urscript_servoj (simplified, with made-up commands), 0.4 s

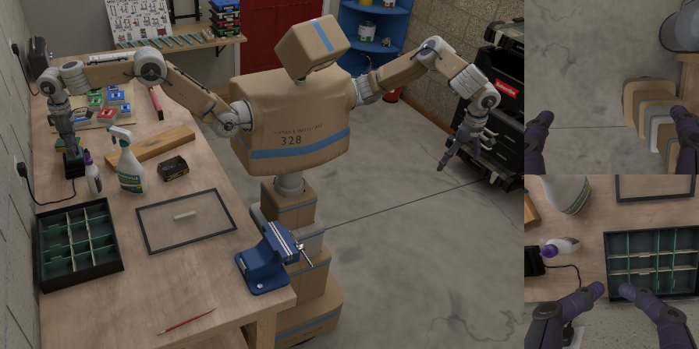R joints 11 142 -99 62 -15 78 75, -58 -748 1161, 1 0 -100, 99 -12 1, 15, tips 0 -16 146, 0 15 146. L joints 142 20 -145 68 -84 54 -153, 440 356 1148, 0 0 -100, 0 -100 0, 126, tips 0 75 146, 0 -74 147. Torso joints 501. Base. Camera 1166 -677 1965, -70 33 -63, 41 91 2
right: servoj([0.1896, 2.4751, -1.7301, 1.0824, -0.2703, 1.3669, 1.3051])
right: rq_move(225)
right: set_thumb([0.000, -0.016, 0.146])
right: set_index([0.000, 0.015, 0.146])
left: servoj([2.4811, 0.3516, -2.5338, 1.1868, -1.4574, 0.9483, -2.6720])
left: rq_move(0)
left: set_thumb([0.000, 0.075, 0.146])
left: set_index([0.000, -0.074, 0.147])
set_torso([0.501])
set_base([0.000, 0.000, 0.0000])

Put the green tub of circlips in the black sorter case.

right: servoj([0.1888, 2.4755, -1.7288, 1.0833, -0.2707, 1.3662, 1.3058])
right: set_thumb([0.000, -0.016, 0.147])
right: set_index([0.000, 0.015, 0.147])
left: servoj([2.4794, 0.3504, -2.5341, 1.1846, -1.4569, 0.9493, -2.6722])
set_base([-0.073, 0.003, -0.0030])
